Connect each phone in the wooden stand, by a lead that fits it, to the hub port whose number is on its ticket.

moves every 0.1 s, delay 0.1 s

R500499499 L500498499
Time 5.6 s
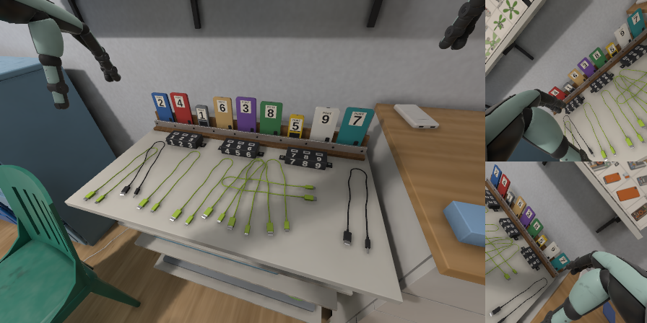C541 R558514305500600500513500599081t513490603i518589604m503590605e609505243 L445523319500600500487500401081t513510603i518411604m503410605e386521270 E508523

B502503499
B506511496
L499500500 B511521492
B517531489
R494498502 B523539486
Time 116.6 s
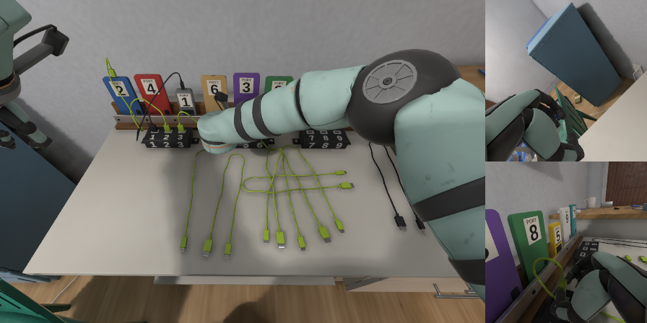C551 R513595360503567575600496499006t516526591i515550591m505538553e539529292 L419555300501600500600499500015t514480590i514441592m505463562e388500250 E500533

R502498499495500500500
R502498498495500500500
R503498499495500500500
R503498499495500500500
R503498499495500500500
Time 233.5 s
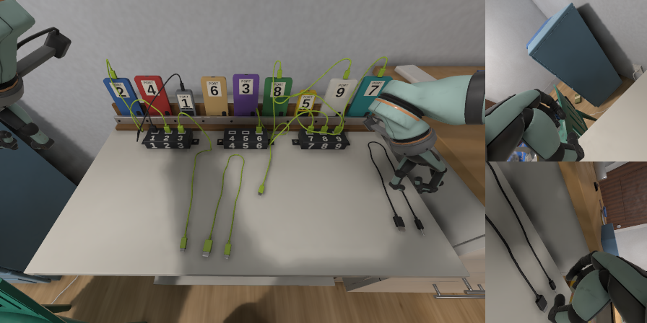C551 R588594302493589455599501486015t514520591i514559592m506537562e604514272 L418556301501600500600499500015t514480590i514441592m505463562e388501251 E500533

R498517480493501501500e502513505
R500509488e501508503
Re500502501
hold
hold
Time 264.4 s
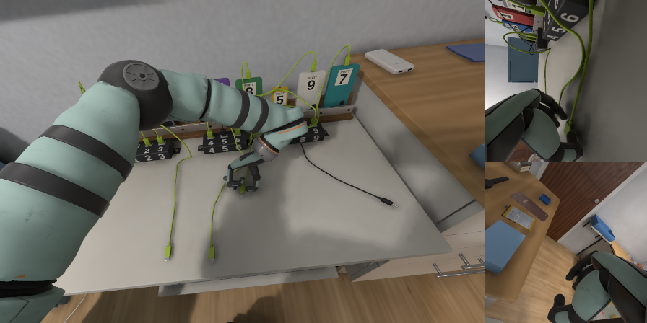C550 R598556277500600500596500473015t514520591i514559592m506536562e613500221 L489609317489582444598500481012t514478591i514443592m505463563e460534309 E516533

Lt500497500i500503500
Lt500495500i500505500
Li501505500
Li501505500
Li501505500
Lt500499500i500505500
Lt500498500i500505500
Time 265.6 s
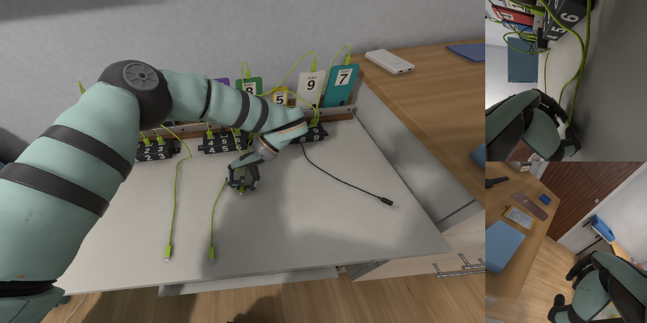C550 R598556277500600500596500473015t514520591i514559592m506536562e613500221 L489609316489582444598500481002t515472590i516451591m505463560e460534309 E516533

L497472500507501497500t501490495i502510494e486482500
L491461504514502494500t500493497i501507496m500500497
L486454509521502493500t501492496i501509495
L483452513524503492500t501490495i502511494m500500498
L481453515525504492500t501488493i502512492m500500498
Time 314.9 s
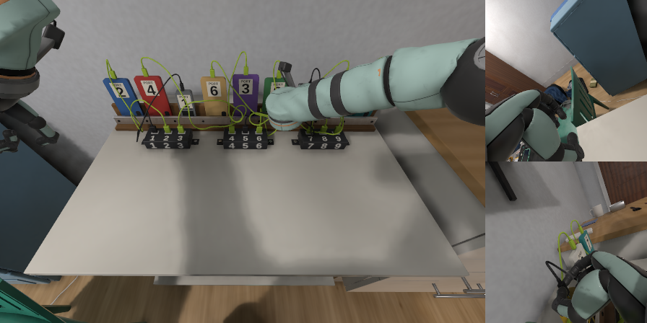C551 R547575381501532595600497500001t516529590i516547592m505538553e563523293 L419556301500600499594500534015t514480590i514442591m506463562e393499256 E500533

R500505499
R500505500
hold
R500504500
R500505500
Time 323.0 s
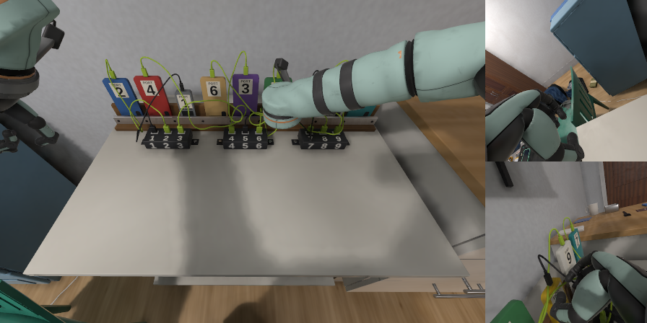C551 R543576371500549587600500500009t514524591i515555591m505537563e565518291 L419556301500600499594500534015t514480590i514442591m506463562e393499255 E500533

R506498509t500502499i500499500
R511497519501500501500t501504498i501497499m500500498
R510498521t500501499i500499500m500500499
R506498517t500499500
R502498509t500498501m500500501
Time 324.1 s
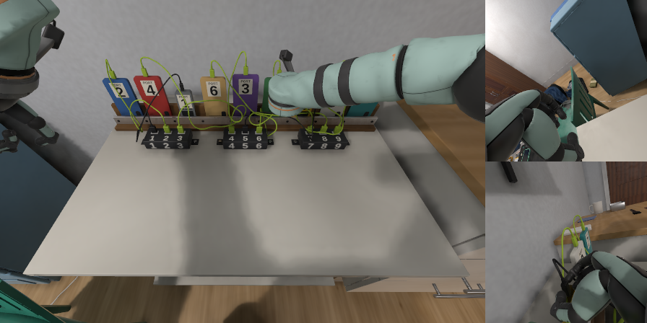C551 R547576381500548588600500500008t514525591i515554591m505536562e565523293 L419556301500600499594500534015t514480590i514442591m506463562e393499255 E500533

Ri501495500
Ri501495500
Rt500497500i501495500
Rt500500499i500498499
Rt501506497i501494496m500500498
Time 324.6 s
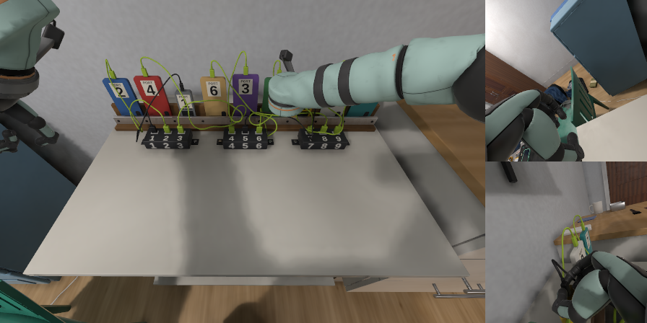C551 R547576381500548588600500500001t514528591i516547592m505537562e565523293 L419556301500600499594500534015t514480590i514442591m506463562e393499255 E500533

Rt502511495i502490494m500500497
Rt501511495i502490494
Rm500500497
Rt501511495
Ri502489494m500500497
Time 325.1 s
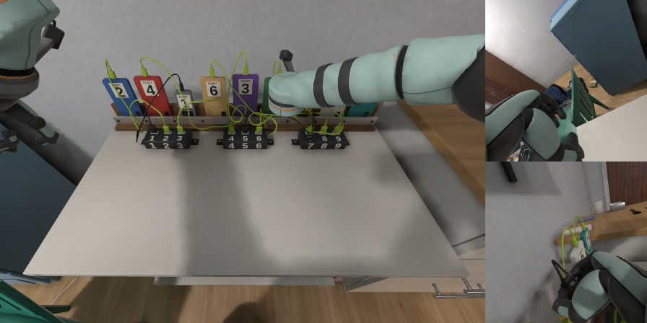C551 R547576381500548588600500500000t515529590i515547592m505537559e565523293 L419556300500600499594500534015t514480590i514442591m506463562e393499255 E500533

hold
hold
R501497499t501511494i501489493m500500498
R501496499
R501494499
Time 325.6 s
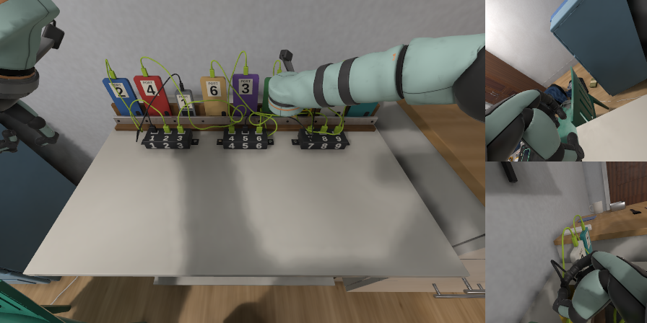C551 R547576381500548588600500500000t514530590i517546592m505537555e565523292 L419556300500600499594500534015t514480590i514442591m506463562e393499255 E500533

R501494498m500501498
R501494498
R501495498
R501497498
R501498498
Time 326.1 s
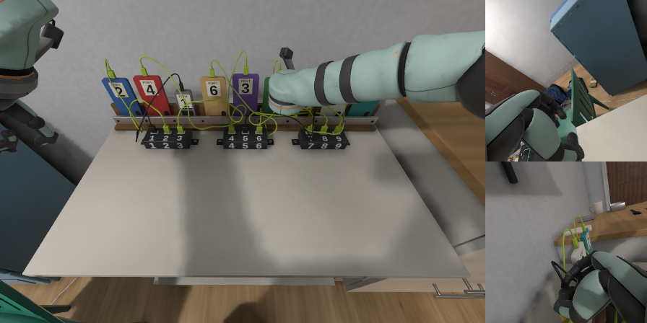C551 R547575381500548588600501500000t513530591i516546592m505538553e565522292 L419556300500600499594500534015t514480590i514442591m506463562e393498255 E500533

hold
R501498498
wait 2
R501497498
R501495498
R501494498
R501493498
hold
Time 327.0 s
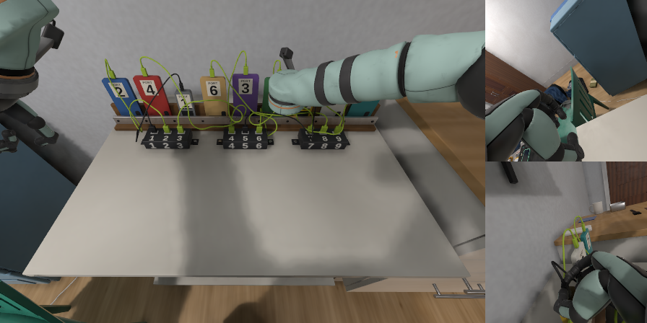C551 R547575381500548588600501500000t513530591i516546592m505538553e565522292 L419556300500600499594500534015t514480590i514442591m506463562e393498255 E500533

hold
hold
hold
hold
hold
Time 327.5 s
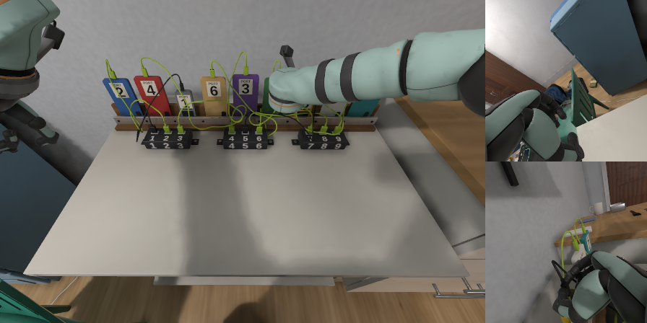C551 R547574381500548588600501500000t514530590i516546592m505538553e565522292 L419556301500600499594500534015t514480590i514442591m506463562e393499255 E500533

hold
R501500499
R501501499
R501502498
R502502498
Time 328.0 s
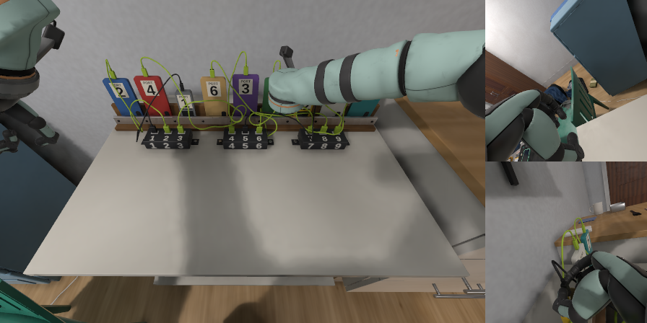C551 R547574381500548588600500500000t515530590i516546592m505538553e565522292 L419556301500600499594500534015t514480590i514442591m506463562e393499255 E500533

R502502499
hold
hold
hold
R501499499
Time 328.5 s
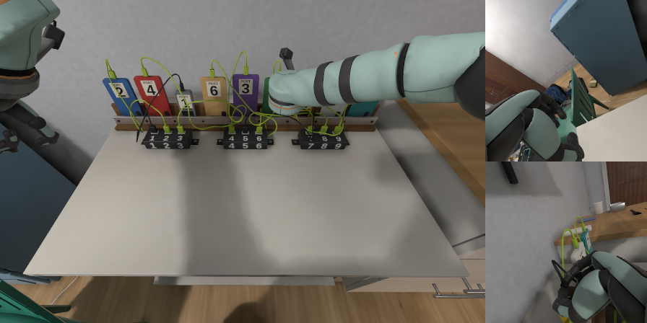C551 R547575381500548588600500500000t515530590i516546592m505538553e565522292 L419556301500600499594500534015t514480590i514442591m506463562e393499255 E500533

hold
hold
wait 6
Rt501507496i501494496m500500502
Rt500500499i499502499m500500505
Rt500496500i499507500m500499508
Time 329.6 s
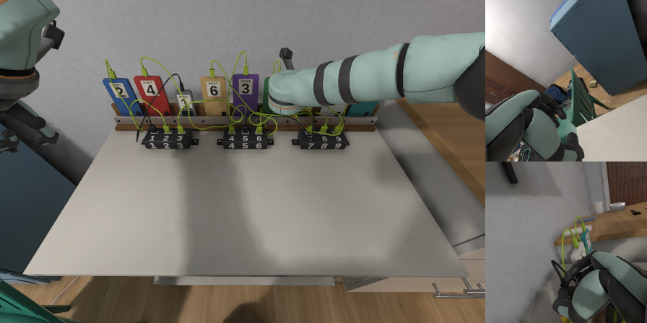C551 R547575381500548588600500500000t515530590i517546592m505538554e565522292 L419556301500600499594500534015t514480590i514442591m506463562e393499255 E500533

Rt500495501i499508500
Ri498507500m500500504
Ri499502500m500500502
Rt500499500
Rt500501500
Rt500501500
R501498497
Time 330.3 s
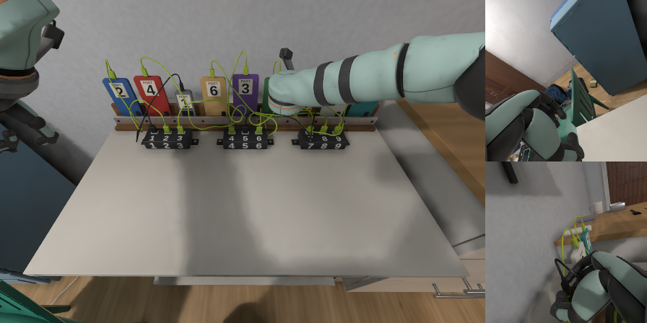C551 R547575381500548588600500500008t515525591i515554591m505537562e565522292 L419556301500600499594500534015t514480590i514442591m506463562e393499255 E500533

R501500492
R502503488
R502504488
R501505492
R500504498
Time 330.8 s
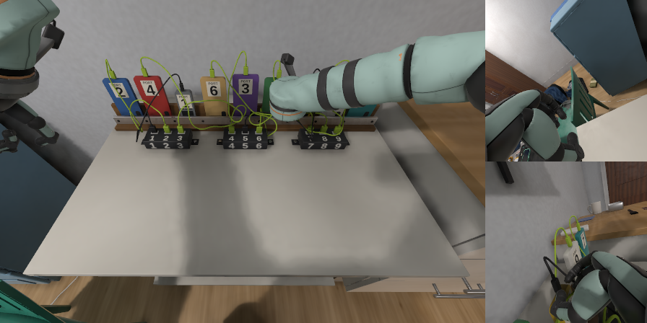C551 R547577377500548588600500500007t515526591i515554591m505537562e567521292 L419556301500600499594500534015t514480590i514442591m506463562e393499255 E500533

R500502503
R501500507
R501499508
R501498508
R501499508
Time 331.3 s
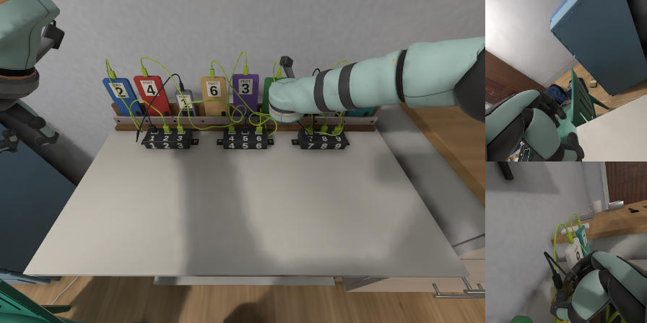C551 R547578379500548588600500500007t515526591i515554591m505537562e566523293 L419556301500600499594500534015t514480590i514442591m506463562e393499255 E500533

R501499505
hold
R500498497
hold
hold
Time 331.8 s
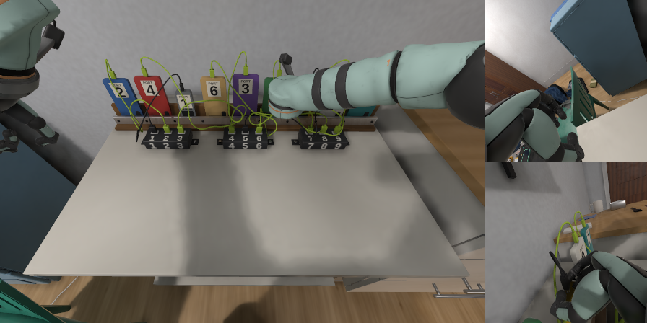C551 R547578382500548588600501500007t515525591i515554591m505537562e565525293 L419556301500600499594500534015t514480590i514442591m506463562e393499255 E500533

R501498498t500499500
R500496497t500504500i501495501
R500495497
R500496498i501495500
Ri500494500
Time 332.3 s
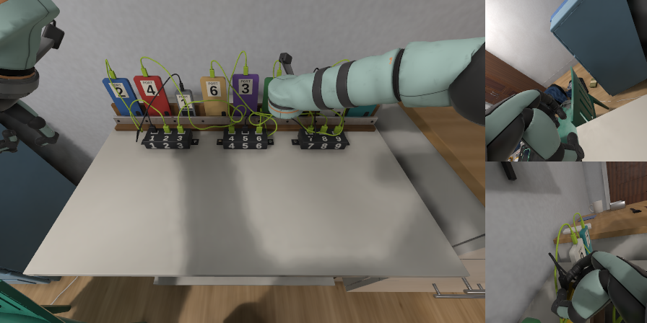C551 R547577381500548588600500500003t515528591i515550592m505537562e565524293 L419556300500600499594500534015t514480590i514442591m506463562e393499255 E500533

Rt500502500i500494500
Rt500500499i500497498
Rt501507496i502493495m500500498
Rt501511494i502489493m500500497
Rt501512494i502489493
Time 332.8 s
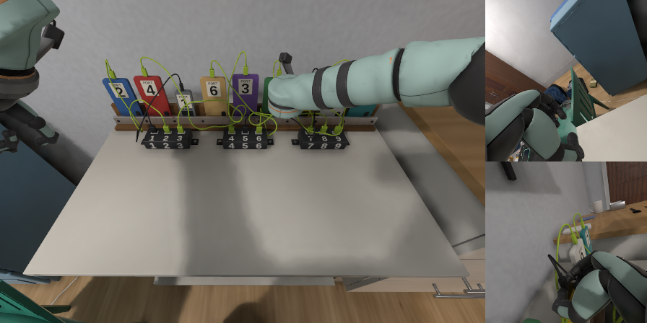C551 R547577381500548588600500500000t515529590i516546592m505537561e565524293 L419556301500600499594500534015t514480590i514442591m506463562e393499255 E500533

Rm500500497
hold
Rm500500497
R501498498
R501497498
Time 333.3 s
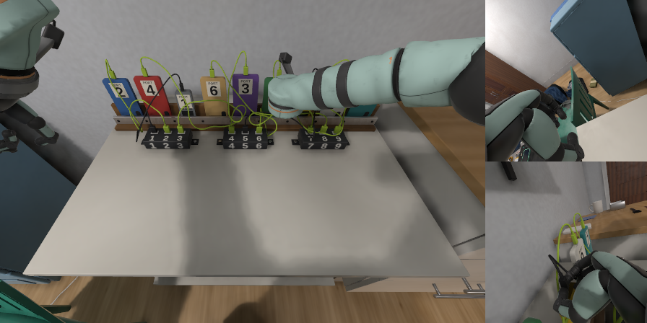C551 R546577381500548588600500500000t514530590i516546592m505537557e565524293 L419556300500600499594500534015t514480590i514442591m506463562e393499255 E500533

Rm500500498
hold
hold
R501500498t503515492i503485490m500501498
R501504498t503516491i503484489
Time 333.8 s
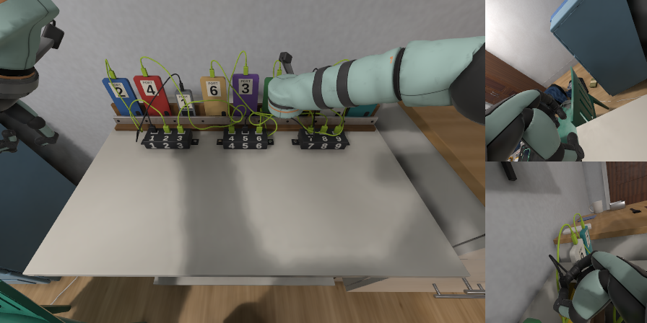C551 R547577381500548588600500500000t514530590i516546592m506537555e565523293 L419556300500600499594500534015t514480590i514442591m506463562e393499255 E500533

R501507498
R500509498t502517490
hold
hold
hold
hold
